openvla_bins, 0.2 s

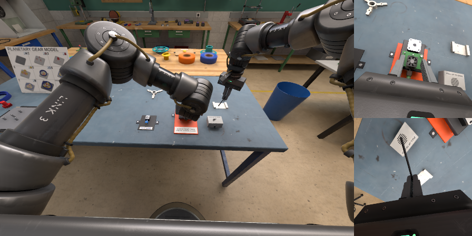R 258 -111 632, 0 67 74, -80 -45 40, 3. L 52 -44 625, 2 -6 100, 100 3 -2, 42. Base. Head 1 48. Camera 522, 0 -68 -74

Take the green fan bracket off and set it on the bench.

128 128 128 128 128 128 0 128 129 135 128 127 128 85 128 128 128 128 128
